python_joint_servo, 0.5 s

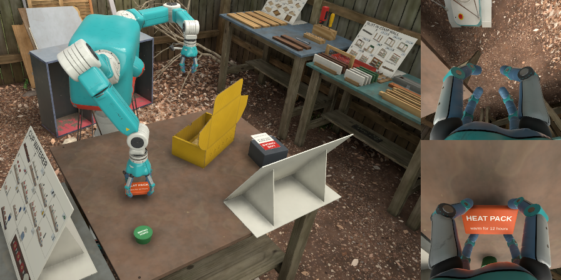R joints 24 126 -74 122 106 -33 36, 192 -577 801, 0 0 -100, 82 -58 0, 79, tips 0 -47 123, 46 0 123, 0 45 123, -44 0 123. L joints 75 65 -62 126 93 -92 32, 373 220 912, 0 -1 -100, -71 70 -1, 47, tips 0 30 124, 30 0 123, 0 -30 123, -31 0 123. Torso joints 373. Base. Camera 286 -1617 1706, 11 83 -55, 99 -7 9
right.servo_j([0.423, 2.201, -1.293, 2.137, 1.842, -0.584, 0.621])
right.gripper.move(0.079)
right.move_thumb(0.000, -0.047, 0.123)
right.move_index(0.046, 0.000, 0.123)
right.move_middle(0.000, 0.045, 0.123)
right.move_ring(-0.044, 0.000, 0.123)
left.servo_j([1.315, 1.127, -1.075, 2.192, 1.624, -1.607, 0.559])
left.gripper.move(0.047)
left.move_thumb(0.000, 0.030, 0.124)
left.move_index(0.030, 0.000, 0.123)
left.move_middle(0.000, -0.030, 0.123)
left.move_ring(-0.031, 0.000, 0.123)
torso.move(0.373)
base.move(0.000, 0.000, 0.000)

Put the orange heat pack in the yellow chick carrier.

right.servo_j([0.483, 2.067, -0.944, 2.184, 1.756, -0.918, 1.346])
right.gripper.move(0.064)
right.move_thumb(0.000, -0.037, 0.122)
right.move_index(0.028, 0.000, 0.120)
right.move_middle(0.000, 0.027, 0.120)
right.move_ring(-0.027, 0.000, 0.121)
left.servo_j([1.314, 1.129, -1.075, 2.193, 1.624, -1.607, 0.559])
left.move_middle(0.000, -0.031, 0.123)
left.move_ring(-0.031, 0.000, 0.124)
